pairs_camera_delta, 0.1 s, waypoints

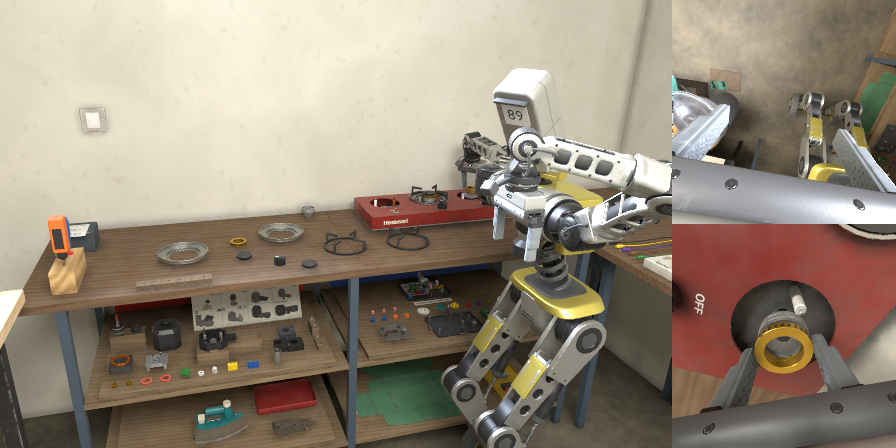R 576 -158 2361, 10 87 47, -79 -22 58, 58. L 368 41 1157, -1 94 35, -26 -34 90, 110. Base. Camera 789, 1 -94 -35

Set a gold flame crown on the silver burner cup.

R: position x=+1 y=+5 z=+2 grip=-10 | L: position x=+1 y=+1 z=+0 | base forward=-1 left=+0 turn_left=+0.0
